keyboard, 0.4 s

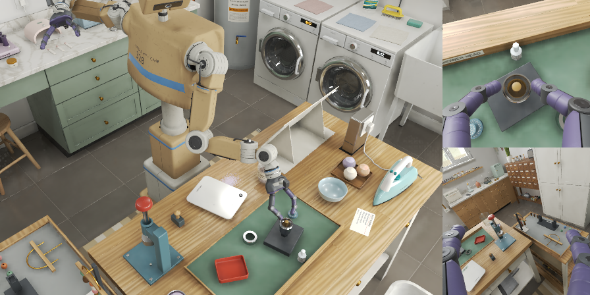R -589 773 1441, 17 27 -95, -94 33 -7, 126, tips 0 -74 146, 0 74 147. L 262 1241 1008, 33 76 -56, -86 0 -51, 38, tips 0 27 146, 0 -27 146. Base. Camera 1392, 1 67 74, 100 -2 0

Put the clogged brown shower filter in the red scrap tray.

L> d3 f23 s4 x12 thumb 0 -5 0 index 0 4 0
